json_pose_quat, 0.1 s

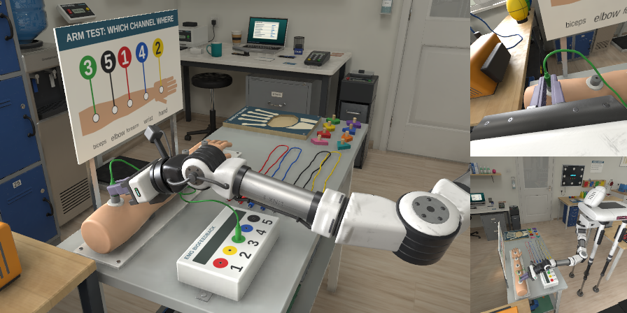R 932 434 135, 91 12 -40, 13 -99 1, 11. Base. Camera 349 920 540, 48 -77 -42, -85 -53 0
{"arm": {"position": [0.932, 0.434, 0.135], "rotation": [0.033, -0.834, -0.056, -0.548], "gripper": 0.011}, "base": [0.000, 0.000, 0.000]}

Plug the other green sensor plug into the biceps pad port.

{"arm": {"position": [0.931, 0.434, 0.136], "rotation": [0.031, -0.834, -0.058, -0.548], "gripper": 0.000}}
